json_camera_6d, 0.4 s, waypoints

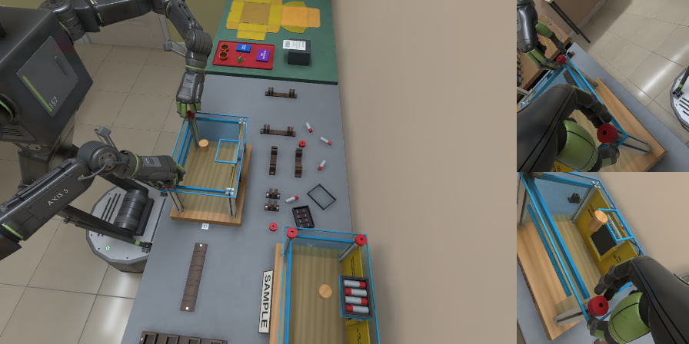R -261 27 788, -3 56 83, 87 -39 30, 31, tips 14 24 124, 24 70 125, 6 70 125, -10 41 61, -22 41 54. L -232 -206 942, -3 54 84, 32 -79 52, 31, tips 15 -23 124, 24 -70 126, 6 -70 125, -9 -40 63, -21 -38 57. Base. Camera 892, 3 -55 -83
{"right": {"position": [-0.261, 0.027, 0.788], "rotation": [-0.488, -0.732, 0.475, 0.872, -0.389, 0.296], "gripper": 0.031, "thumb": [0.014, 0.024, 0.124], "index": [0.024, 0.070, 0.125], "middle": [0.006, 0.070, 0.125], "ring": [-0.010, 0.041, 0.061], "little": [-0.022, 0.041, 0.054]}, "left": {"position": [-0.232, -0.206, 0.942], "rotation": [-0.948, -0.280, 0.153, 0.319, -0.790, 0.523], "gripper": 0.031, "thumb": [0.015, -0.023, 0.124], "index": [0.024, -0.070, 0.126], "middle": [0.006, -0.070, 0.125], "ring": [-0.009, -0.040, 0.063], "little": [-0.021, -0.038, 0.057]}, "base": [0.000, 0.000, 0.000]}

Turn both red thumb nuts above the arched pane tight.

{"right": {"position": [-0.260, 0.028, 0.788], "rotation": [-0.906, -0.364, 0.216, 0.423, -0.748, 0.512], "gripper": 0.031, "thumb": [0.015, 0.024, 0.125], "index": [0.024, 0.070, 0.125], "middle": [0.007, 0.070, 0.125], "ring": [-0.010, 0.041, 0.063], "little": [-0.022, 0.041, 0.056]}, "left": {"position": [-0.233, -0.206, 0.942], "rotation": [-0.941, 0.269, -0.207, -0.338, -0.792, 0.508], "gripper": 0.032, "thumb": [0.015, -0.023, 0.125], "index": [0.024, -0.069, 0.126], "middle": [0.006, -0.069, 0.125], "ring": [-0.010, -0.040, 0.066], "little": [-0.021, -0.039, 0.059]}, "base": [0.000, 0.000, 0.000]}
